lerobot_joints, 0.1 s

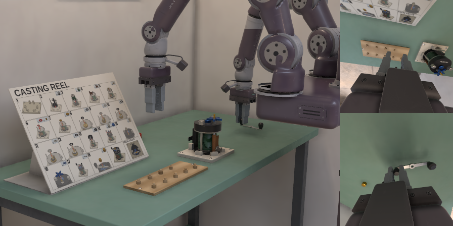R joints 16 32 39 92 -1 17 87, 407 -286 901, 0 0 -100, -98 20 0, 18. L joints 12 15 30 100 -1 35 -12, 416 265 1037, -1 1 -100, -1 -100 -1, 32. Torso joints 797. Base. Camera -495 1488 1348, 56 -80 -21, -82 -58 1
{"right_j1.pos": 15.5, "right_j2.pos": 32.0, "right_j3.pos": 39.1, "right_j4.pos": 91.6, "right_j5.pos": -0.7, "right_j6.pos": 17.4, "right_j7.pos": 86.7, "right_grip.pos": 19, "left_j1.pos": 11.9, "left_j2.pos": 15.1, "left_j3.pos": 29.6, "left_j4.pos": 100.0, "left_j5.pos": -0.7, "left_j6.pos": 35.5, "left_j7.pos": -11.7, "left_grip.pos": 34, "t1.pos": 797.1, "forward.pos": 0.0, "left.pos": 0.0, "turn_left.pos": 0.0}

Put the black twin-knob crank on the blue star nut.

{"right_j1.pos": 7.8, "right_j2.pos": 25.5, "right_j3.pos": 40.3, "right_j4.pos": 98.0, "right_j5.pos": 0.2, "right_j6.pos": 16.7, "right_j7.pos": 73.2, "right_grip.pos": 14, "left_j1.pos": 11.9, "left_j2.pos": 15.1, "left_j3.pos": 29.6, "left_j4.pos": 100.0, "left_j5.pos": -0.6, "left_j6.pos": 35.4, "left_j7.pos": -11.8, "left_grip.pos": 34, "t1.pos": 797.1, "forward.pos": 0.0, "left.pos": 0.1, "turn_left.pos": 0.0}
